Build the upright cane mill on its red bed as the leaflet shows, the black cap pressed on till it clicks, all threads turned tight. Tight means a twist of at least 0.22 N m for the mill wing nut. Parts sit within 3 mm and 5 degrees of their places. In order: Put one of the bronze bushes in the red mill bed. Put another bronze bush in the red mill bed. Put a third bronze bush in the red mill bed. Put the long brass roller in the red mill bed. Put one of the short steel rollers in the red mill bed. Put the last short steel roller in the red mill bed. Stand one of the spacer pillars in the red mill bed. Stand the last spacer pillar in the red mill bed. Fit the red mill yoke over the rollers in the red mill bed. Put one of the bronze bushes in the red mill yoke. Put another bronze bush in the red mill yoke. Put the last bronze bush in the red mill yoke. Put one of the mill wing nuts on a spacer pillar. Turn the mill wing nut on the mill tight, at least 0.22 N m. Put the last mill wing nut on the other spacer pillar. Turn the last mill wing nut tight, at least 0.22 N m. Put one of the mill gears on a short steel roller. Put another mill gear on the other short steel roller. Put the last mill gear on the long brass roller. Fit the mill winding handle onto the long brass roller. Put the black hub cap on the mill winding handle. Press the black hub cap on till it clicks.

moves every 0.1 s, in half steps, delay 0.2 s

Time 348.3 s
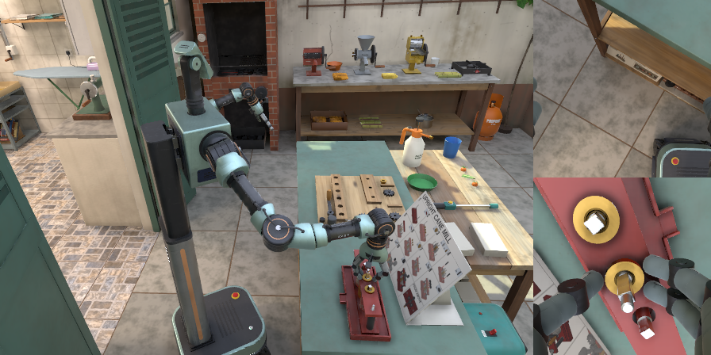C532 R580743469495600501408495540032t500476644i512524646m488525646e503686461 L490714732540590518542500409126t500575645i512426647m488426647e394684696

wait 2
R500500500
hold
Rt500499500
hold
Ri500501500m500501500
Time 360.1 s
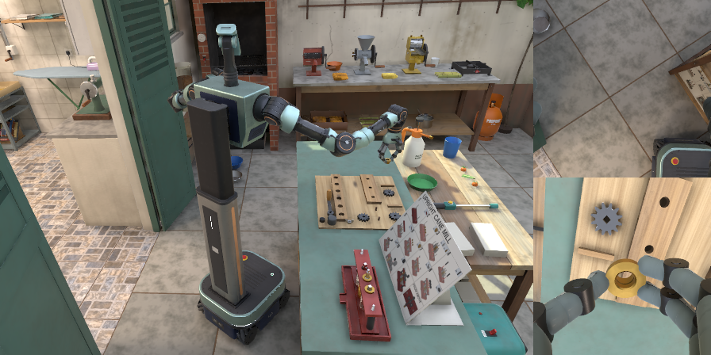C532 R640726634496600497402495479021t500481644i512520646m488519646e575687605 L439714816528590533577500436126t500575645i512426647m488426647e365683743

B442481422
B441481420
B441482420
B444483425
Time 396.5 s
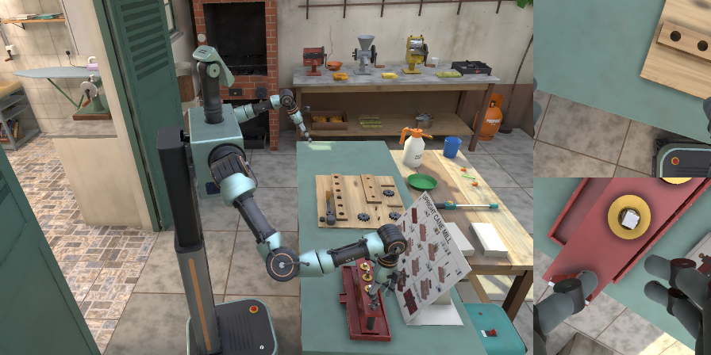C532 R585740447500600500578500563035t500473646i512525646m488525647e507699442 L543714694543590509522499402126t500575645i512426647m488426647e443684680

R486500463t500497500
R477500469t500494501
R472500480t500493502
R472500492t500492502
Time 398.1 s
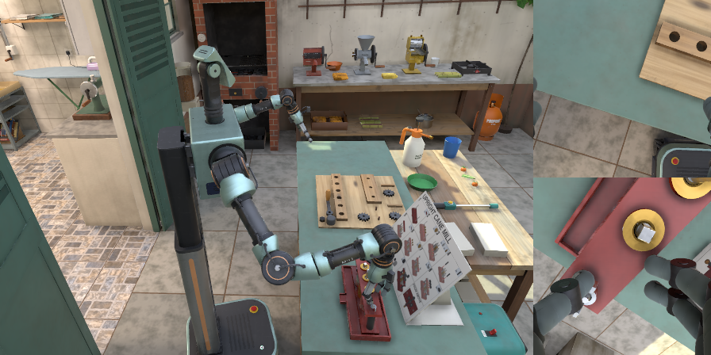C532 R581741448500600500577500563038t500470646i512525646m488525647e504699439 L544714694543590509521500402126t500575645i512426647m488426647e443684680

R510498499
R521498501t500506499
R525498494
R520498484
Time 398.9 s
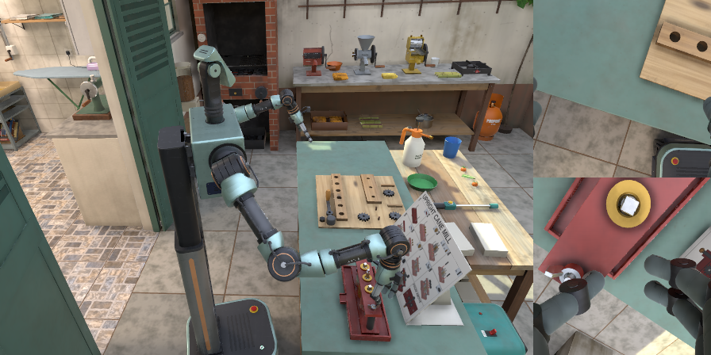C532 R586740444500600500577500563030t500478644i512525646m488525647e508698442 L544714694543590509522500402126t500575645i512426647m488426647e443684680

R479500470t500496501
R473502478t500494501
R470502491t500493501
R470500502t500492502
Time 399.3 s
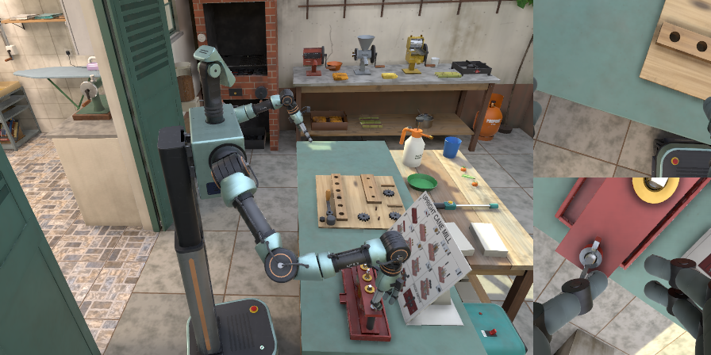C532 R584740438500600500577500563029t500479644i512525646m488525647e505695437 L544714694543590509522500402126t500575645i512426647m488426647e443684680

R475500517t500492502
R481498526
R489500533t500495501
R499498535
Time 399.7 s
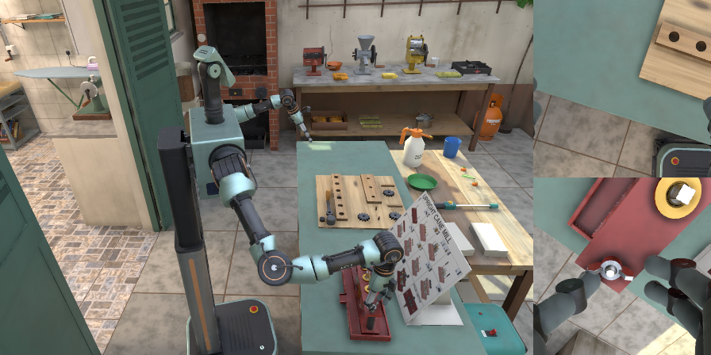C532 R580741440500600500577500563036t500473646i512525646m488525647e501695434 L544714693543590509521500402126t500575645i512426647m488426647e443684680

R509498534t500500499
R516498527t500503499
R522498518t500505499
R524498508t500507499
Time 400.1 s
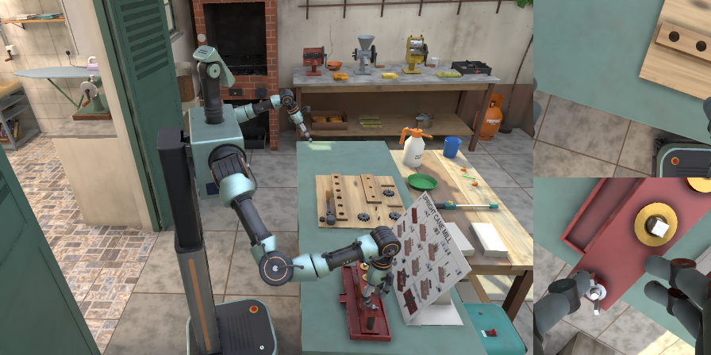C532 R581741447500600500577500563042t500466646i512525646m488525647e503699438 L544714693543590509521500402126t500575645i512426647m488426647e443684680

R524498496t500508499
R521498482t500509498
R517498468t500509498
R510498461t500506499
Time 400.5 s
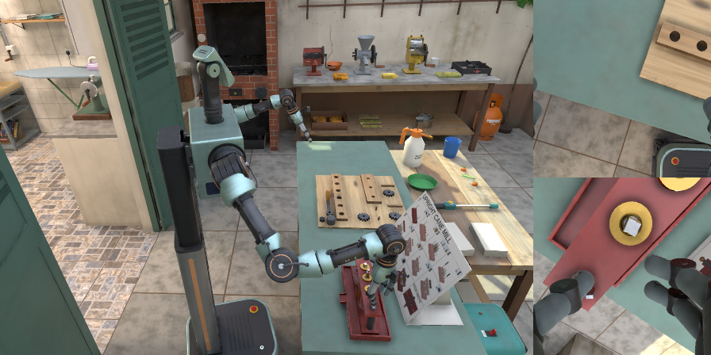C532 R584741448499600500578500563039t500470646i512525646m488525647e507700442 L543714694543590509522500402126t500575645i512426647m488426647e443684680

R496498462t500500501
R485498464t500497501
R476500471t500494501
R472500480t500493501
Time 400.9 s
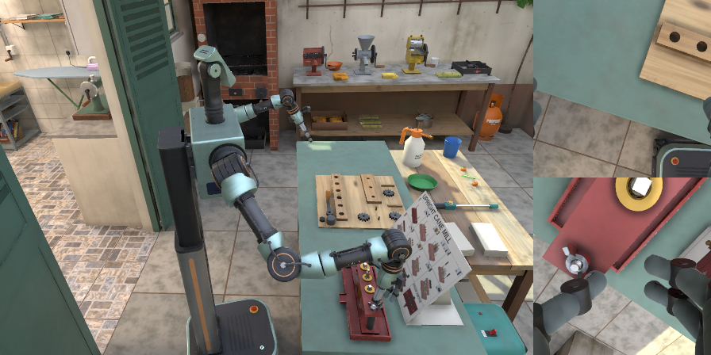C532 R586741440500600500577500563029t500479644i512525646m488525647e507697439 L544714694543590509522500402126t500575645i512426647m488426647e443684680

R472500492t500492502
R472500504t500492502
R475500517
R481498526
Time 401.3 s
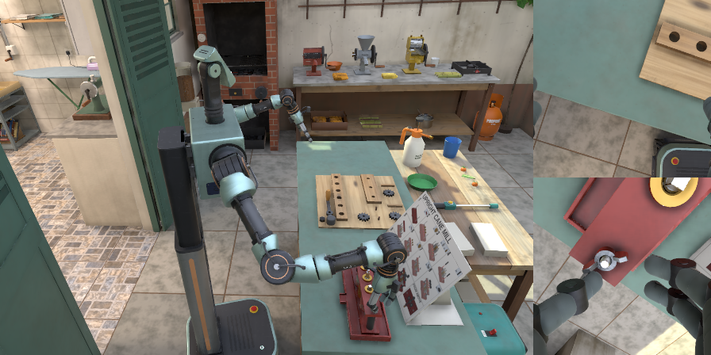C532 R581741438500600500577500563035t500474645i512525646m488525647e502695434 L544714693543590509521500402126t500575645i512426647m488426647e443684680

R491498532
R500498533i500498500m500498500
R498498511t500507498i500497499m500496499
R491498485t500517495i500491498m500490497
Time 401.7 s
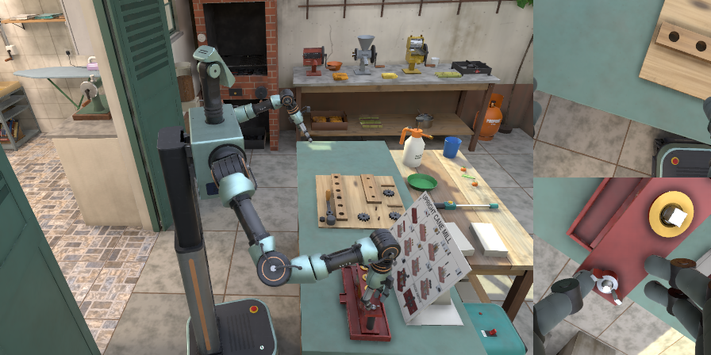C532 R579741444500600500577500563040t500468646i512525646m488525647e501697435 L544714693543590509521500402126t500575645i512426647m488426647e443684680

R489502469t500527491i500484496m500484495
R493504470t500527489i500482494m500482494
R497506482t500519491
R501504491t500508496i500496498m500496498
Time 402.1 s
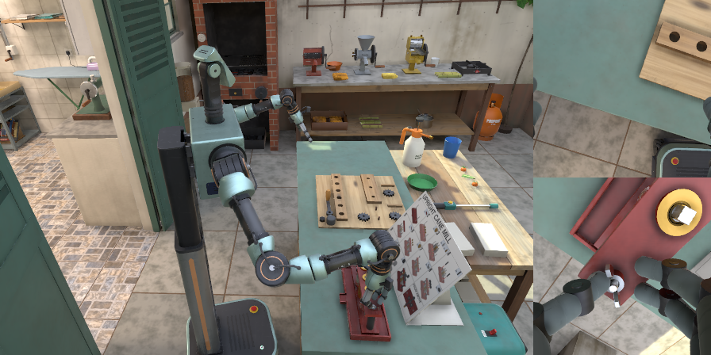C532 R577742440500600500577500563006t500489640i512512643m488511642e499694432 L544714694543590509521500402126t500575645i512426647m488426647e443684680

R502506497t500487507i500512506m500510505
Rt500484508i500515507m500512506
Rt500482508m500513506
Rt500491504i500500502m500500502
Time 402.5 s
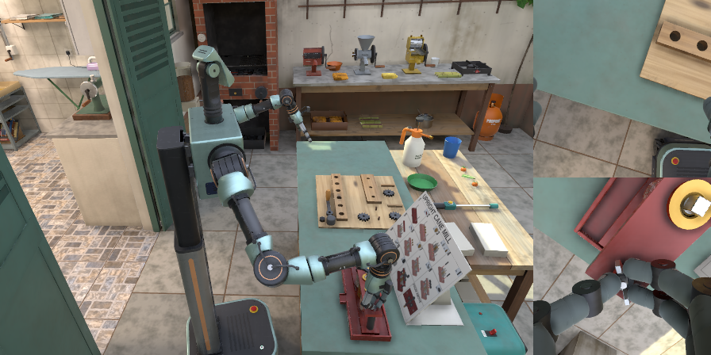C532 R578742439500600500577500563015t500484644i512515645m488517646e499694432 L544714694543590509522500402126t500575645i512426647m488426647e443684680

Rt500501500i500494500m500494500
Rt500503499m500492499
Ri500493499m500492498
Rt500502499i500494499m500493499
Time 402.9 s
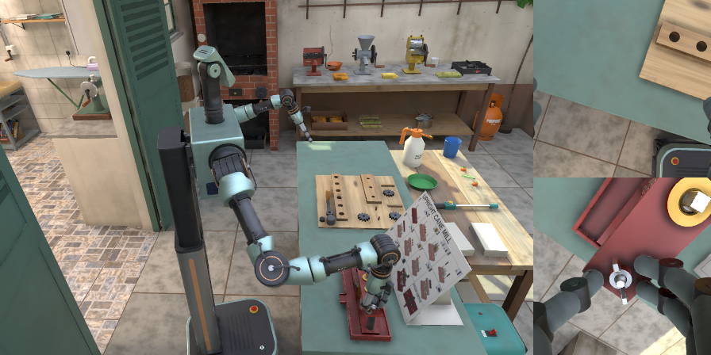C532 R578742439500600500577500563021t500478647i512515647m488516648e499694432 L544714694543590509522500402126t500575645i512426647m488426647e443684680

Ri500494499m500494499
Ri500495500m500495500
Ri500498500m500501500
Rt500512496i500493497m500492497
Rt500524489i500484491m500483491
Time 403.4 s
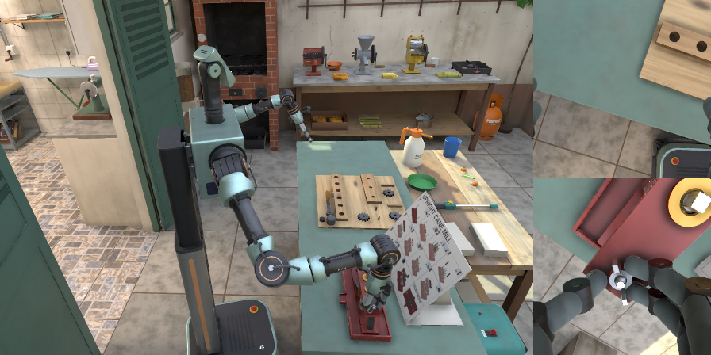C532 R578743439500600500577500563013t500479646i512509647m488510647e499694432 L544714694543590509522500402126t500575645i512426647m488426647e443684680

Rt500533482i500476486m500475486
Rt500529483m500475486
Ri500478488m500474486
hold
hold
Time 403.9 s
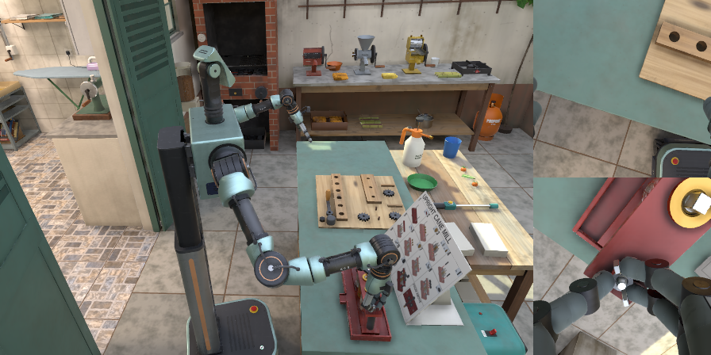C532 R578743439500600500577500563005t500486643i512506645m488509646e499694432 L544714694543590509521500402126t500575645i512426647m488426647e443684680

R498498499500542500500t500527485m500473485
R498498499500586500500
R498498499500606500500
R498498499500606500500
R498498499500606500500
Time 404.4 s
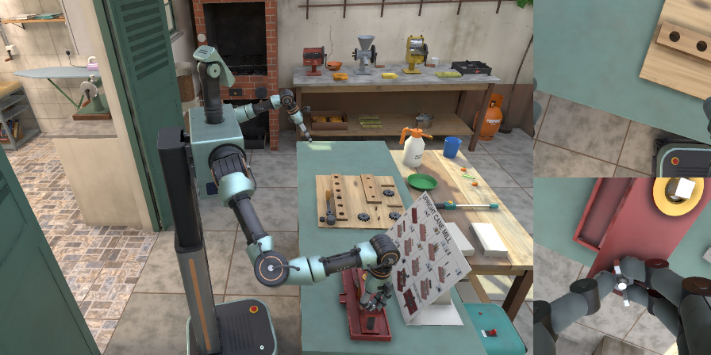C532 R578743439500600500592500538005t500486643i512506645m488509646e499694432 L544714694543590509521500402126t500575645i512426647m488426647e443684680

R497498498501608498500
R497498498499608497500
R497498498498608499500
R497498498500606500500
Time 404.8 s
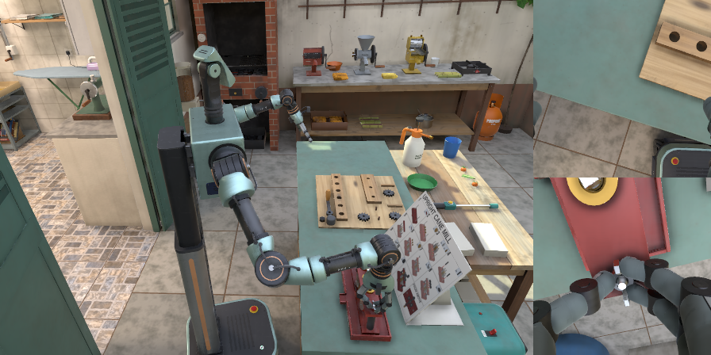C532 R578743439500600500594500465005t500486643i512506645m488509646e499694432 L544714694543590509522500402126t500575645i512426647m488426647e443684680

R497498498500608500500
R496498500500610500500m500471483
R494500498500608500500t500525486i500482490m500469482
R493502500502606501500t500523487i500484491m500471484
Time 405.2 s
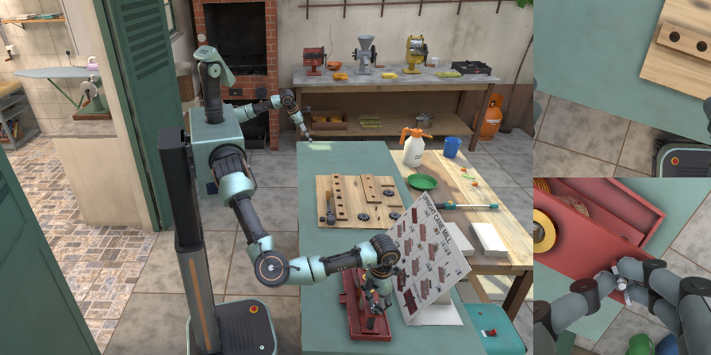C532 R578742439500600499534499406000t500491641i512500643m488511647e499694432 L544714694543590509522500402126t500575645i512426647m488426647e443684680

R494502501502604501500
R497498501500474500500
R497498501498434499500i500487492m500468482
R494500501i500486491m500470484
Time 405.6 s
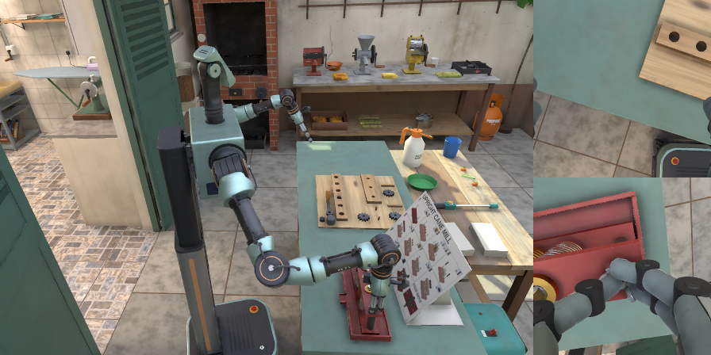C532 R578742438500600500468501405000t500491641i512498642m488513648e499693432 L544714693543590509521500402126t500575645i512426647m488426647e443684680

Rt500524485i500484490m500475486
hold
R496498500500500500500
hold
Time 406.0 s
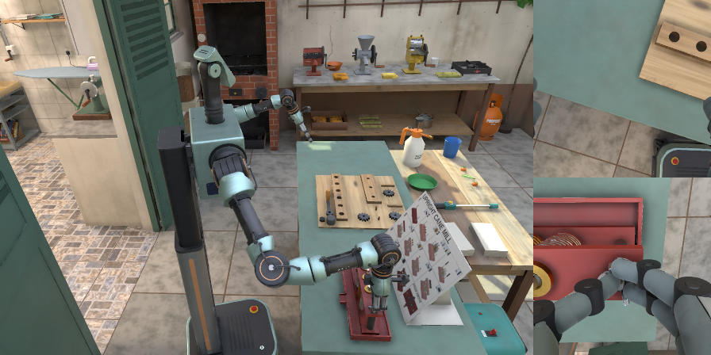C532 R579742438501600500499500400000t500490642i512500643m488508646e499693431 L544714694543590509521500402126t500575645i512426647m488426647e443684680

hold
hold
R497498501500500500500
hold
hold
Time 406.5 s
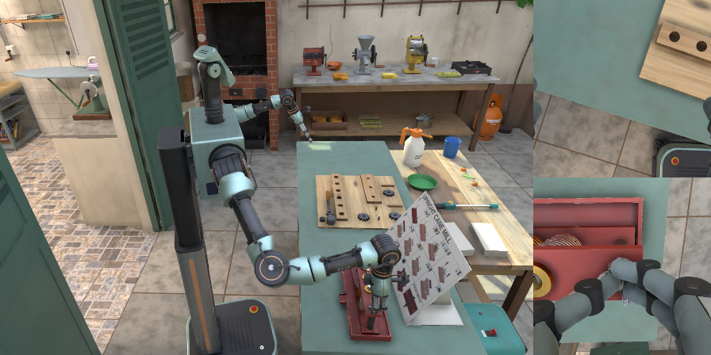C532 R579742438501600500498500400000t500490642i512500643m488508646e499693431 L544714694543590509521500402126t500575645i512426647m488426647e443684680

hold
Ri500484490m500475486
Rt500519489i500490493m500481489
Rt500505498i500504500m500496497
Rt500492502i500517503m500509500
Rt500489503i500520504m500512501
Rt500487504i500518503m500513501
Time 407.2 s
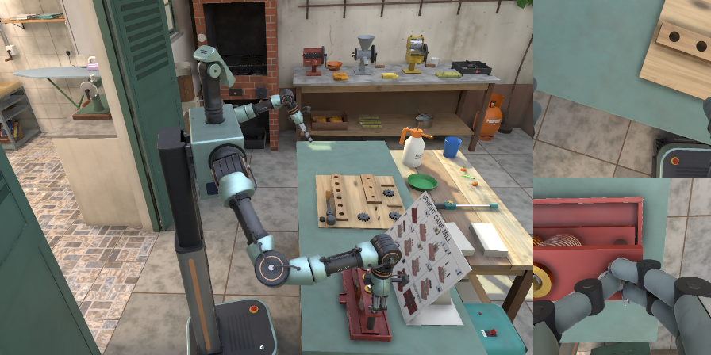C532 R579742438501600500498500400000t500490642i512501643m488508646e499693431 L544714694543590509521500402126t500575645i512426647m488426647e443684680

Ri500509501m500508501
Rt500498501i500503500m500502500
hold
R494500501499488502500
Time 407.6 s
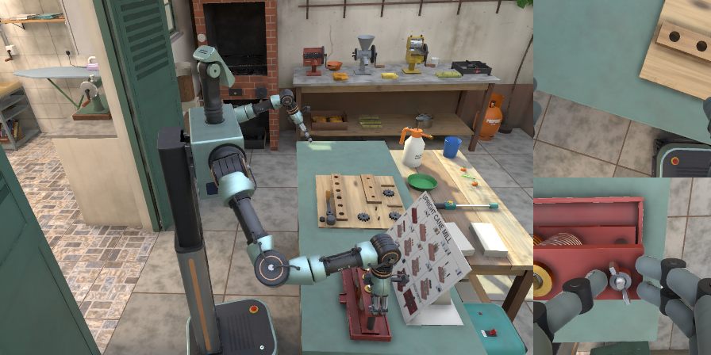C532 R579742438501600500498500400026t500478646i512520646m488521647e499693432 L544714694543590509521500402126t500575645i512426647m488426647e443684680

R491502504499474502500
R490504505499468502500
R492502502499470502500
R494502501501474503500
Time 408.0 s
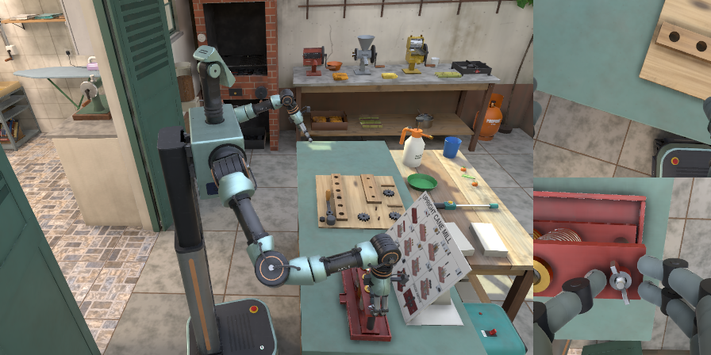C532 R578742439500600500506500400025t500479646i512520646m488520646e499694432 L544714694543590509522500402126t500575645i512426647m488426647e443684680

R496504502502478501500
R496504502500486500500
R496502500
Rt500499500
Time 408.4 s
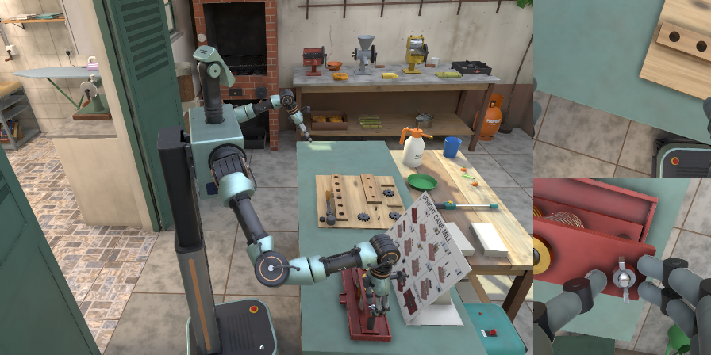C532 R577743439499600500526500403024t500479646i512520646m488520646e499694432 L544714694543590509521500402126t500575645i512426647m488426647e443684680

hold
hold
R498500496500504500500
R499500494501510498500t500501500i500498500m500498500
R500500496501510498500t500504500i500496500m500495500
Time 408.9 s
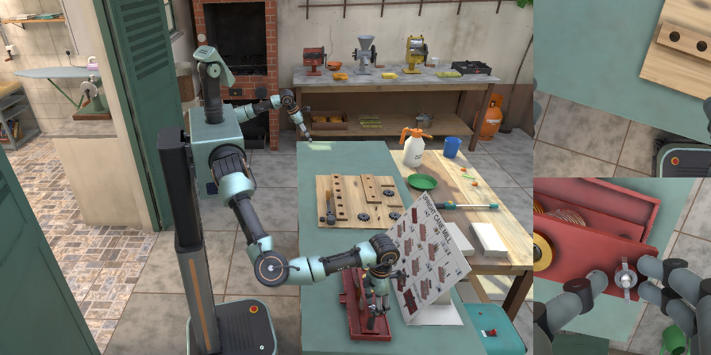C532 R577743439499600500528500404023t500480645i512520646m488520646e499694432 L544714694543590509522500402126t500575645i512426647m488426647e443684680

Ri500496500
R498500499t500504500i500496500m500495500
Rt500504500i500496500m500495500
Rt500504500i500496500
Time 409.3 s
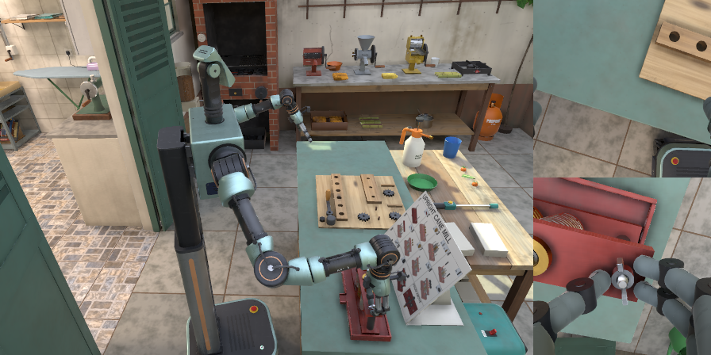C532 R578743439500600500523500403016t500483645i512516646m488516646e499694432 L544714694543590509521500402126t500575645i512426647m488426647e443684680

Rt500499500i500496500m500495500
Rt500499500i500496500m500495500
Ri500495500m500495500
Ri500495500m500501500
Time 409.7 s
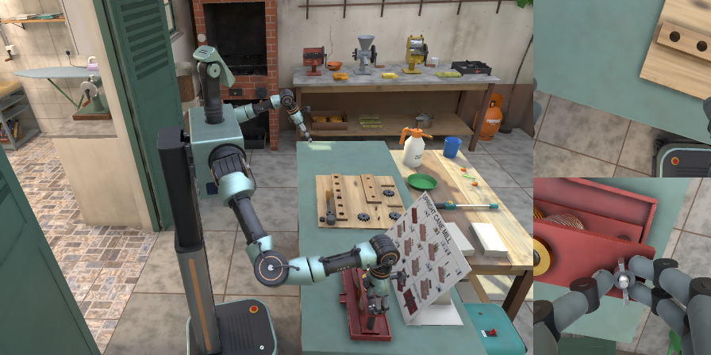C532 R578743439500600500523500403011t500484645i512513647m488511647e499694432 L544714694543590509521500402126t500575645i512426647m488426647e443684680

Rt500504499i500498499m500497499
Rt500518493i500489495m500488495
Rt500529484i500480489m500478489
Rt500532480i500476486m500475486
Rt500530481i500477487
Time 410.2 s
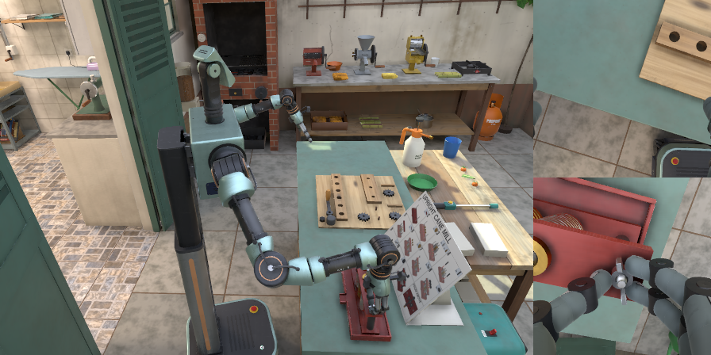C532 R578743439500600500523500403007t500485645i512510646m488509646e499694432 L544714694543590509521500402126t500575645i512426647m488426647e443684680

R497498498500510500500t500530482i500477488m500474486
R497498498500520500500
R497498498500528500500
R497498498500530500500
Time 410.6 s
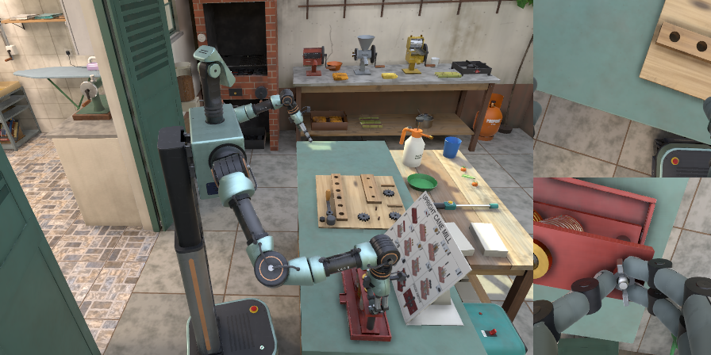C532 R578743439500600500517500401005t500486644i512508645m488509646e499694432 L544714694543590509522500402126t500575645i512426647m488426647e443684680

R496498500500528500500
R496498500500526500500
R494498498501524498500i500480490m500472485
R494498498503520499500
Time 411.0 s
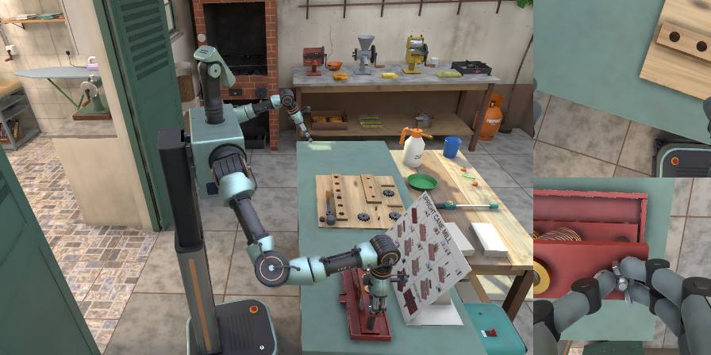C532 R578743439500600499500499400005t500486644i512507645m488511646e499694432 L544714694543590509522500402126t500575645i512426647m488426647e443684680

R494500498502514501500i500482490m500470484
hold
hold
Ri500486492m500468482
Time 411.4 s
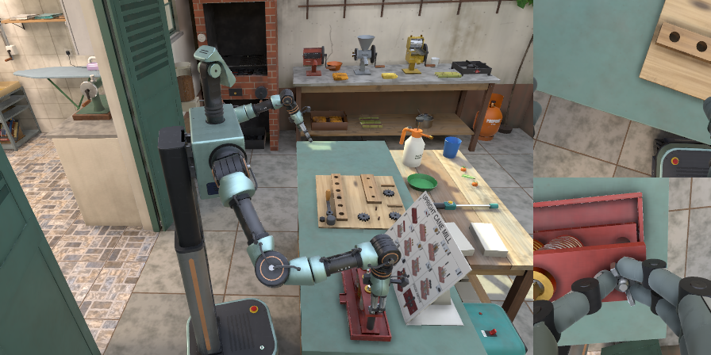C532 R578743439500600500490500401004t500487644i512504644m488512647e499694432 L544714694543590509522500402126t500575645i512426647m488426647e442684680

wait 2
R491500499500510500500i500487493
R491500499500516500500
R491502499500518500500
R491502499499518502500i500488494m500466480
